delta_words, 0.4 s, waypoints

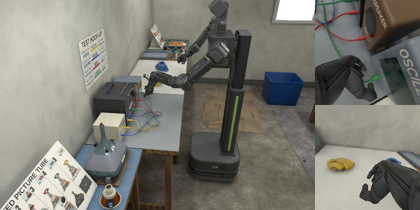R 209 749 2168, -29 88 -37, -79 0 61, 9, tips 15 24 91, 15 54 92, 6 37 62, -8 33 55, -18 32 51. L -119 850 1778, -43 55 71, 12 -75 65, 22, tips 13 -15 90, 14 -64 92, 5 -37 62, -9 -34 55, -18 -33 49. Base. Camera 911, -1 48 88, 100 1 0

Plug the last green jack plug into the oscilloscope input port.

R right 0 tipaway 0 open 1i500500500m500500500r500500500l500500501 L right 76 up 63 near 23 tipnear 9 cw 13 tipleft 6t500500500i500500500m500500500l500500500 B500500500
